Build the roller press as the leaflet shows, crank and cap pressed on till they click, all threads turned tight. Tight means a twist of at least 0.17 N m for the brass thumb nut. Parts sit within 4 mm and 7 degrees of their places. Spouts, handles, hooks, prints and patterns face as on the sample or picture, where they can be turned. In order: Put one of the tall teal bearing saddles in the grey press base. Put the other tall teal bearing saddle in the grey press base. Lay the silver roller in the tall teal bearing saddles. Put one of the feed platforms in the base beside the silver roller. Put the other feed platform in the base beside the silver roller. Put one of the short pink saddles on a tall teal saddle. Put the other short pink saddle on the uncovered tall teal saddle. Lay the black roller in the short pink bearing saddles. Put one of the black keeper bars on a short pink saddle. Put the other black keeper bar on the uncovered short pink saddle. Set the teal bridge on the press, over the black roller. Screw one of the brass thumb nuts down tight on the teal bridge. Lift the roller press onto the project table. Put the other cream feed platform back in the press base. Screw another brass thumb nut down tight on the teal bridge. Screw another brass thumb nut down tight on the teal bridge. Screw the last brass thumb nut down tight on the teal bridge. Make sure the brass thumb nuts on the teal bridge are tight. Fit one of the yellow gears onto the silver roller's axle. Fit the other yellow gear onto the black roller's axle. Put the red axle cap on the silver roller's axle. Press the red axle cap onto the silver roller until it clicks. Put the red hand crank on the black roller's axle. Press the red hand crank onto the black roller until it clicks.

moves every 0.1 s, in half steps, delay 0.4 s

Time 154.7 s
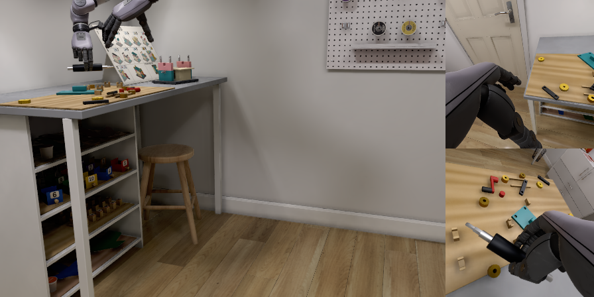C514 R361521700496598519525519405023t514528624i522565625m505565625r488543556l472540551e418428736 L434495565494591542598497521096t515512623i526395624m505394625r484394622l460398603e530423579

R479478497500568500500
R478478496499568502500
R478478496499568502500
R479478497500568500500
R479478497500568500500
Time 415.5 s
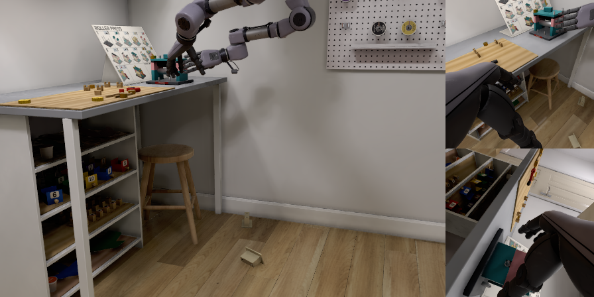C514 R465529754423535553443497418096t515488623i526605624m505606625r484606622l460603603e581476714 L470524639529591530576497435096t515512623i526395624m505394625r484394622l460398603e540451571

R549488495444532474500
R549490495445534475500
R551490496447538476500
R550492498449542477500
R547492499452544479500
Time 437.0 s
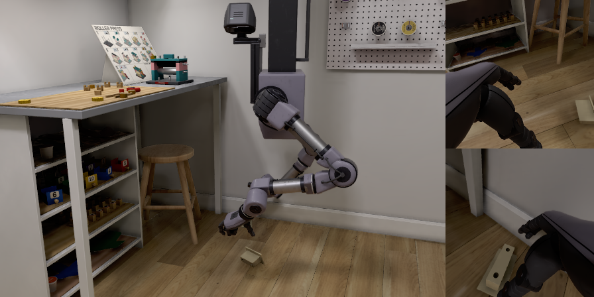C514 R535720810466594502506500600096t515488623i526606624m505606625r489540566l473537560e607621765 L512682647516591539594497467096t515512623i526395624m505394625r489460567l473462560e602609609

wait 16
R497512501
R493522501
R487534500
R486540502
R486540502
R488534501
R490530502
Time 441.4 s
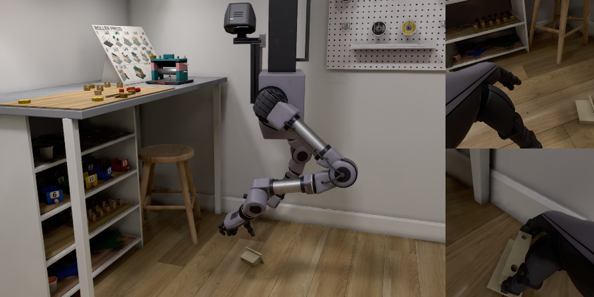C514 R529736810466594502505500600078t514500625i525593625m505593625r489540563l473537557e592631764 L512682646516591539594497467096t515512623i526395624m505394625r489460567l473462560e602609609

R504458496499498497500r500501498l500501498
R503458481495484488500
R500460464488468479500
R499464444482452473500r500501498l500501498
R495466428477442473500
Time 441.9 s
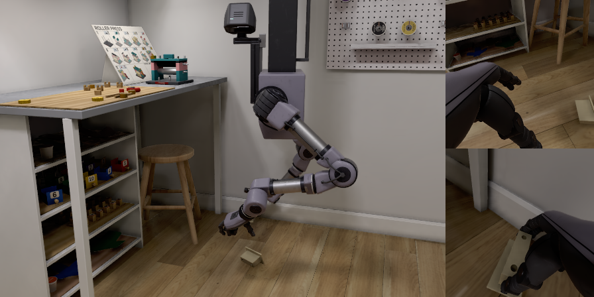C514 R531727810466594502505500600078t515500625i525593626m505593625r489540558l473538554e599627764 L512682647516591539594497467096t515512623i526395624m505394625r489460567l473462560e602609609

R492462416477436480500
R490460412478434487500r500501500l500501499
R488456412478432494500
R487452409479430501500
R486448411480432508500
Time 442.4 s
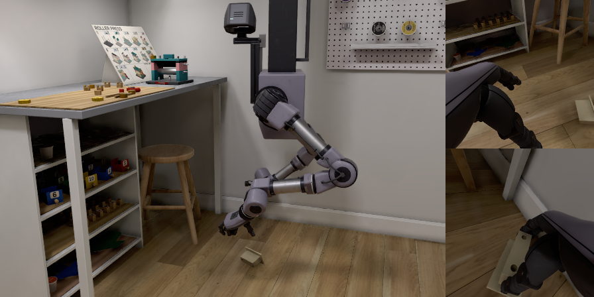C514 R531717796489597479469517594078t515500625i525593626m505593625r488542556l472539552e608621763 L512682647516591539594497467096t515512623i526395624m505394625r489460567l473462560e602609609

R485442412482432514500
R485438417486434520500
R484436419489438523500
R483438425489444526500
R486442433491450527500
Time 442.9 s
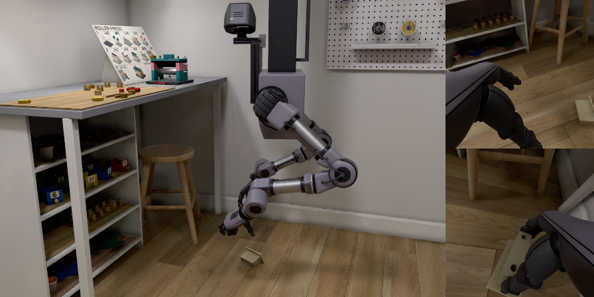C514 R529704771509592462422530554078t515500625i525593626m505593625r488543556l472540551e615615761 L512682646516591539594497467096t515512623i526395624m505394625r489460567l473462560e602609609

R490452448493462523500
R493460461496472518500
R494472475496480513500
R495482484497486510500
R497492492
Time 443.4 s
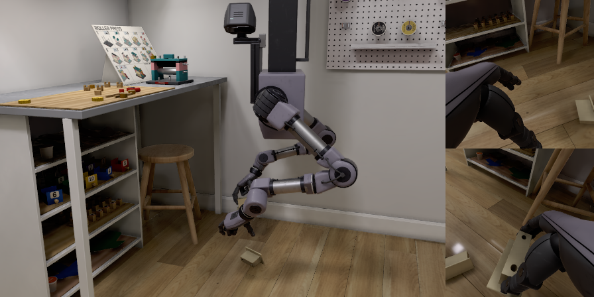C514 R525687750509591460401512505078t515500625i525593626m505593625r488543556l472540551e619611759 L512682646516591539594497467096t515512623i526395624m505394625r489460567l473462560e602609609

hold
R500500500
hold
hold
B499500496
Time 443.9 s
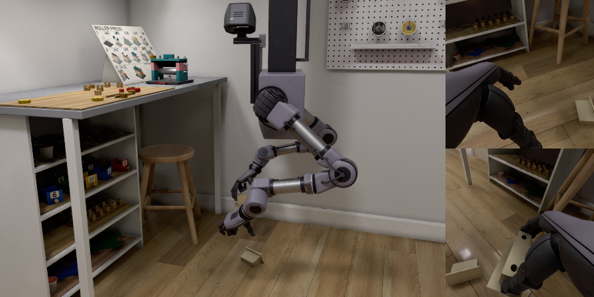C514 R524682745506591459400503491078t515500625i525593626m505593625r488543556l472540551e620609759 L512682647516591539594497467096t515512623i526395624m505394625r489460567l473462560e602609609

B496500490
B492499482
B489498474
B486498467
B483498461
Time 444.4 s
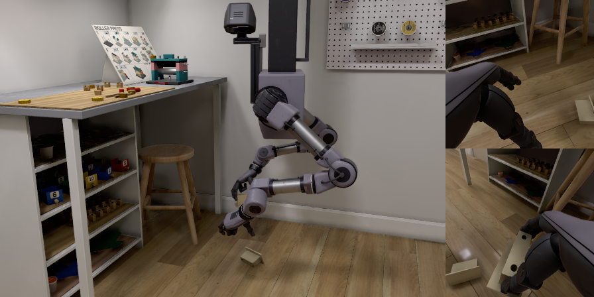C514 R524682745506591459400503492078t515500625i525593626m505593625r488543556l472540551e621609759 L512682647516591539594497467096t515512623i526395624m505394625r489460567l473462560e602609608

B481498455
B478498448
B476498441
B473497436
B471497432
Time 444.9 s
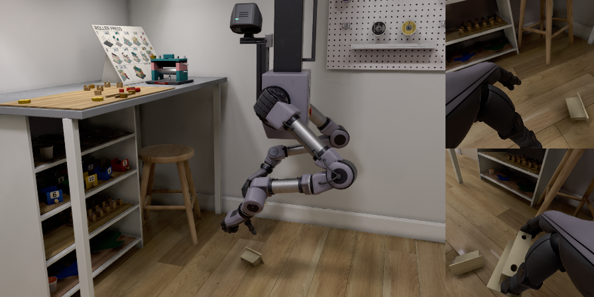C514 R538682749501591458400503503078t515500625i525593626m505593625r488543556l472540551e633609752 L515682652521591537590497456096t515512623i526395624m505394625r489460567l473462560e600609604

B469497428
B469497425
B467497422
B466497419
Rt503521501 B465498417
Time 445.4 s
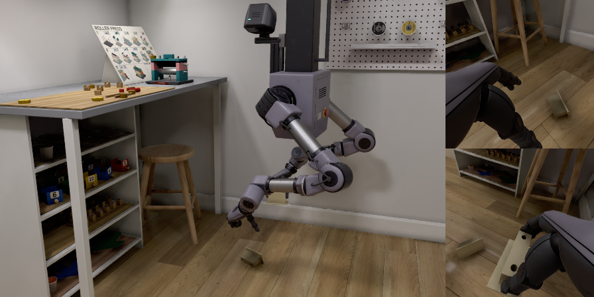C514 R566682751491591459404503526078t515500625i525593626m505593625r488543556l472540551e659609733 L521682662529591531577497436096t515512623i526395624m505394625r489460567l473462560e593609596

B465498416
B464497416
B464497416
B465497416
B466497417
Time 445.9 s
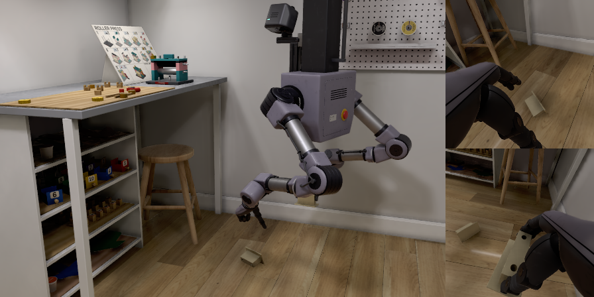C514 R602682743480591463416503554078t516500625i525593626m505593625r488543556l472540551e684609700 L532682673537591521554497416096t515512623i526395624m505394625r489460567l473462560e581609588

B466497419
Rt500521501 B467497422
B469497427
B470497430
B473497435
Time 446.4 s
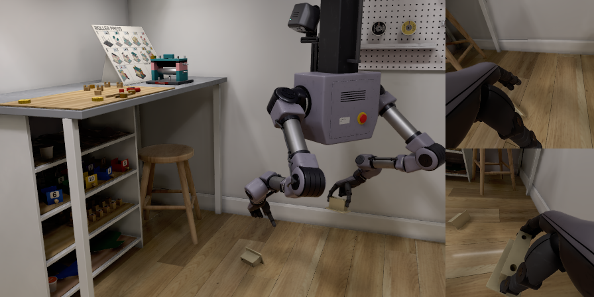C514 R635682725469591472437503577078t516500625i525593626m505593625r488543556l472540551e700609658 L546682679541591508526497403096t515512623i526395624m505394625r489460567l473462560e567609584

B474498438
B477498445
B479498450
B482498458
B485498464
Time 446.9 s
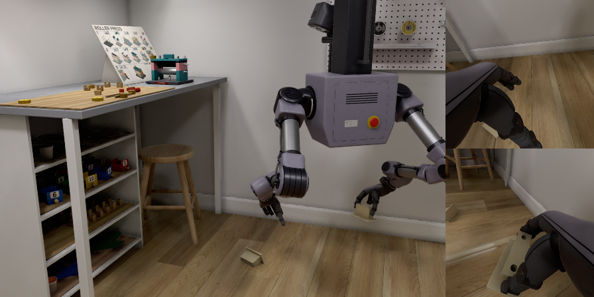C514 R657682702463591481459503591078t515500625i525593626m505593625r488543556l472540551e702609619 L560682681542591497500497400096t515512623i526395624m505394625r489460567l473462560e554609584

B488498471
B491498478
B494499485
B497500493
hold
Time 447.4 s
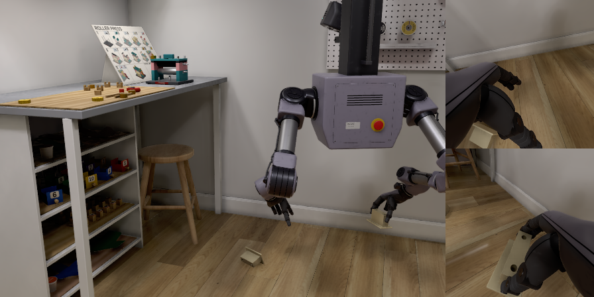C514 R667682685460591487475503597078t515500625i525593626m505593625r488543556l472540551e697609594 L568682680541591490483497401096t515512623i526395624m505394625r489460567l473462560e546609585

hold
hold
hold
hold
hold
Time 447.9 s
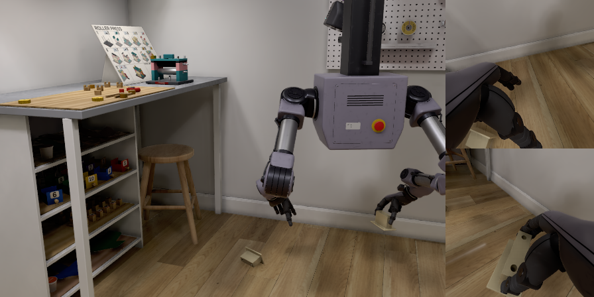C514 R669682681460591488478503598078t515500625i525593626m505593625r488543556l472540551e695609587 L569682680541591489480497402096t515512623i526395624m505394625r489460567l473462560e544609586

hold
hold
L487516505496494504500
L470534507493486510500
L451552514488478516500
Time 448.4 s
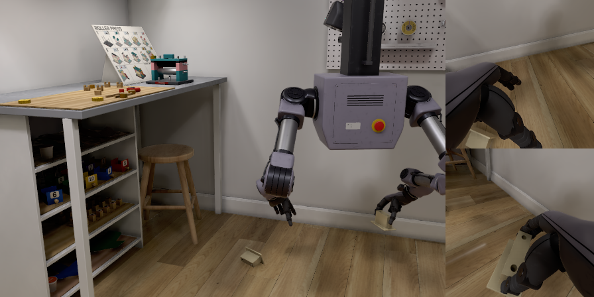C514 R669682681460591488478503598078t515500625i525593626m505593625r488543556l472540551e695609588 L569682680541591489480497402096t515512623i526395624m505394625r489460567l473462560e544609586

L438564516485472522500
L429570521483466525500
L427572522485464526500
L427570522488462530500
L428568525489460530500
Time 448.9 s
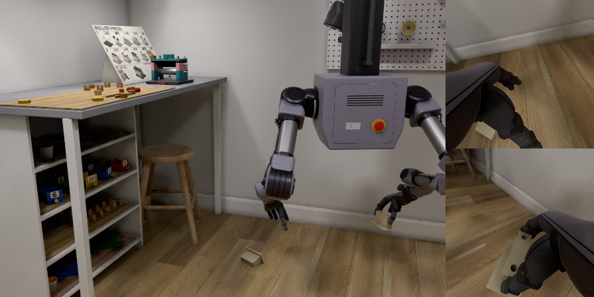C514 R669682681460591488478503598078t515500625i525593626m505593625r488543556l472540551e695609588 L561690682535593487492489401096t515512623i526395624m505394625r489460567l473462560e544612588

L428568529490458533500
L431564535493458537500
L443556543499460538500
L456550548505464536500
L473540547506472532500
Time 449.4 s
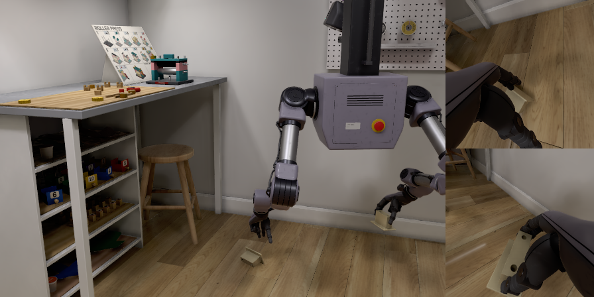C514 R669682681460591488478503598078t515500625i525593626m505593625r488543556l472540551e695609588 L541709687517597483530479407096t515512623i526395624m505394625r489460567l473462560e550622598

L488530543506480525500
L497518534505488516500
L499512524506494510500
Rt502520501 L499506511504498506500
hold
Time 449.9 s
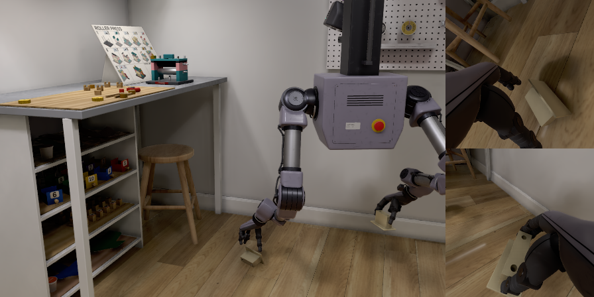C514 R669682681460591488478503598078t515500625i525593626m505593625r488543556l472540551e695609588 L528722699492599486562493422096t515512623i526395624m505394625r489460567l473462560e558633614

hold
hold
L498510499499498502500
L498522499496498503500
L497530496496500503500
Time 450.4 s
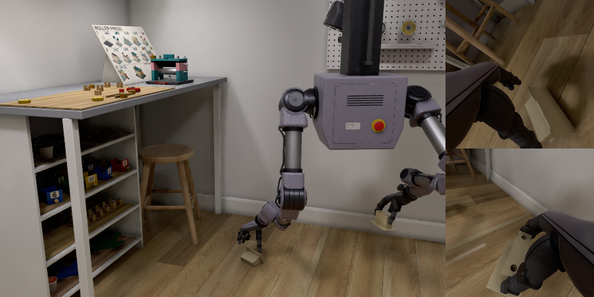C514 R669682681460591488478503598078t515500625i525593626m505593625r488543556l472540551e695609588 L527724703486598488566500425096t515512623i526395624m505394625r489460567l473462560e561636621

L497530496
L496530496
L494530495
L494528495
L496524498
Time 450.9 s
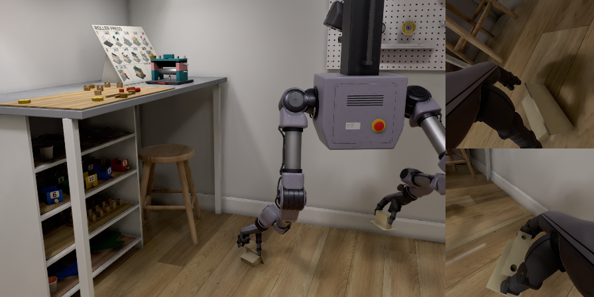C514 R669682681460591488478503598078t515500625i525593626m505593625r488543556l472540551e695609588 L527729702484598486566500425096t515512623i526395624m505394625r489460567l473462560e561637623

L496520498
L498514499t500498501i500501501m500502500
L499512497t500495501i500505501m500505500
L499508497t500496501m500505500
Lt500496501i500503500m500505500
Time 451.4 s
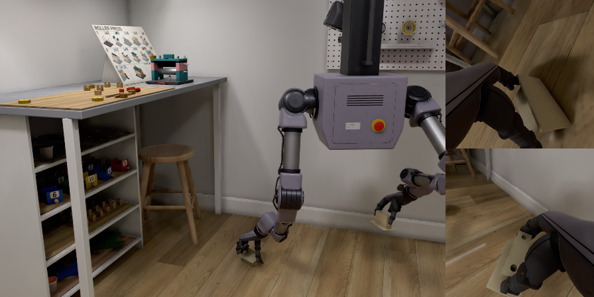C514 R669682681460591488478503598078t515500625i525593626m505593625r488543556l472540551e695609588 L526737701484598486566500425096t515512623i526395624m505394625r489460567l473462560e559638627

Lt500494500i501495498m500505500
Lt500499500m500505500
Lm500505500
Lm500505500
Lm500505500
